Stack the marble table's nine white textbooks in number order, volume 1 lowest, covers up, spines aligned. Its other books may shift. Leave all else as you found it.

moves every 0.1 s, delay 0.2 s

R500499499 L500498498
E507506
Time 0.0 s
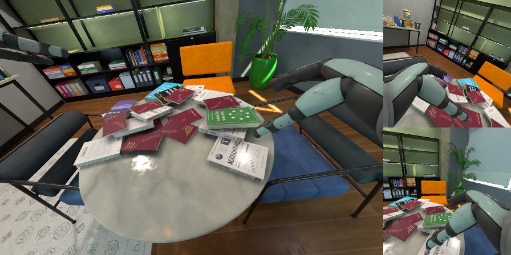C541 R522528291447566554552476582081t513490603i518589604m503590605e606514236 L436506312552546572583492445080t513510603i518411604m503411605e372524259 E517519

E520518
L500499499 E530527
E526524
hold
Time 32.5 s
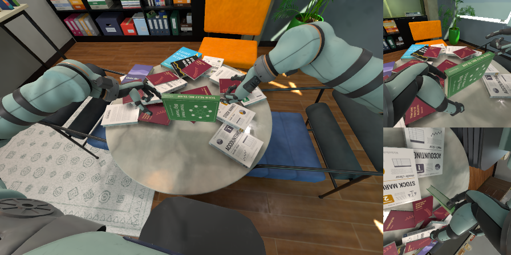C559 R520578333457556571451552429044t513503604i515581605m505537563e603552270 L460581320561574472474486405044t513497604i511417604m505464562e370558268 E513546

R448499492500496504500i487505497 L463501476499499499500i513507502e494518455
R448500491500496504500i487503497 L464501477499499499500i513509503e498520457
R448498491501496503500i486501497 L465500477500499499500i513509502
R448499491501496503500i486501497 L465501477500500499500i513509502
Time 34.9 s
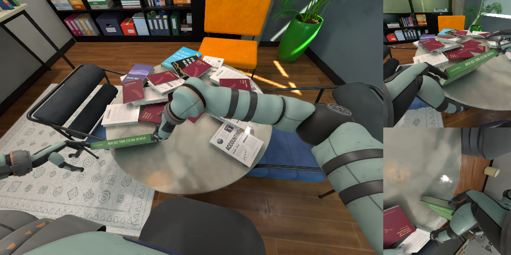C559 R463596309440556558469550419045t513503604i513585603m505537562e564563286 L408599282566574488497486401040t513497604i514425606m505464562e381579194 E513546

R503522479i496499500 L509522480i504499500
R501526488i496501500 L506525489i502494500
R499527495i496502500 L504526496500502500500i501491500
R498524500 L502524501i500489500
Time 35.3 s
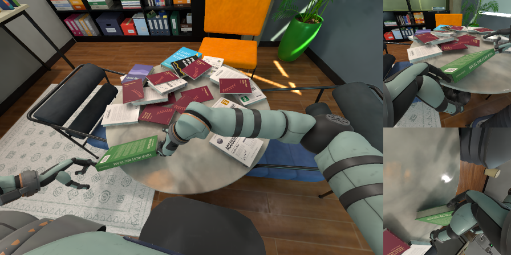C559 R465605299440555558468550420041t513503604i513576605m505537562e568569284 L411608272566574486495486401035t513497604i517436606m505464562e392582184 E513546

R498520502 L502519504i501489500e507516508
R498515501 L502514503i501489499
R498510500i497507499 L503510501i501490499
R499506499 L503506500
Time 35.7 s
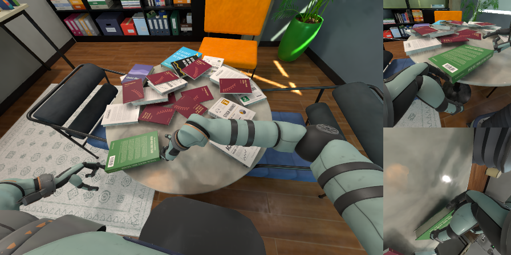C559 R465615300441555558468550420039t513503604i512573606m505537562e568575281 L411618273566574486494486401038t513497604i514428606m505464562e396588185 E513546

R499502498i497508498 L502503500
R500500499 L501500499i502495500
R502498499 L500498498
R506497500 L496497498i503498500
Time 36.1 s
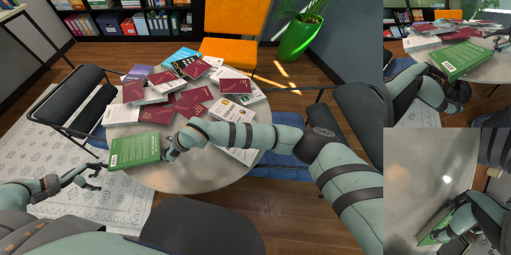C559 R465618300441555558468550420041t513503605i512576605m505537562e567577280 L410622273566574486494486401042t513497604i513422605m505464562e398590186 E513546

R508496501 L494496497i503501500
R506493500i499500500 L496493497
R503489500i502496501 L499488498i499504500
R502482500i503495501 L499482499i498504500
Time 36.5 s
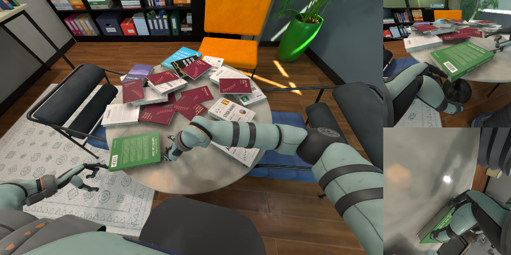C559 R467618301440555558468550420043t513503604i510581604m505537562e569577280 L408621272566574485494486401043t513497604i515420605m505464562e397589186 E513546

R503477500 L498477499i498503500
R504476500 L497476498e490488499
R504479500 L497480498e493492500
R504488499 L498488498
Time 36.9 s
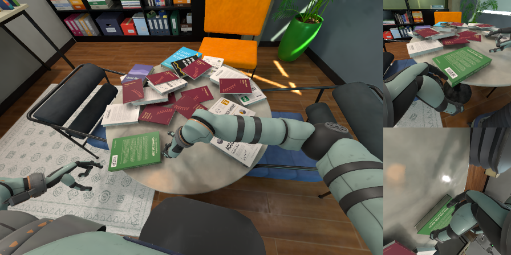C559 R468610301440555558468550420041t513503604i513576605m505537562e571574281 L407613272566574485493486401041t513497604i513424605m505464562e393585185 E513546

hold
hold
hold
hold
hold
